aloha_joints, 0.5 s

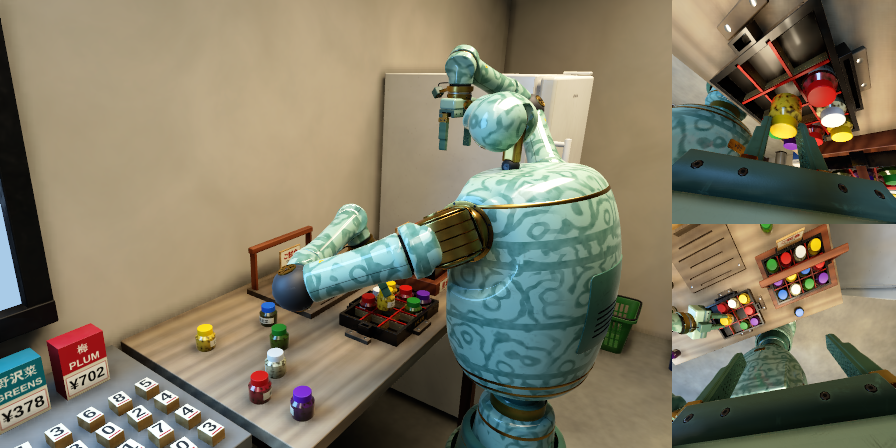R joints 147 40 -85 105 -100 145 -161, 332 -169 451, 0 0 -100, 0 -100 0, 110. L joints 69 44 -67 124 126 -104 -18, 344 97 98, -27 -36 -89, 80 -60 0, 34. Torso joints 282. Base. Camera -373 994 642, 67 -67 -31, -70 -71 1
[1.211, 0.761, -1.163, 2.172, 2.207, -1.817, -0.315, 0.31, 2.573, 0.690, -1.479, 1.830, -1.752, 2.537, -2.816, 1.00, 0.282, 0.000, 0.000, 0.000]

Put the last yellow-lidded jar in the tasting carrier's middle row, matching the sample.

[1.168, 0.763, -1.167, 2.162, 2.160, -1.802, -0.349, 0.24, 2.573, 0.690, -1.479, 1.830, -1.752, 2.537, -2.816, 1.00, 0.282, 0.000, 0.000, 0.000]
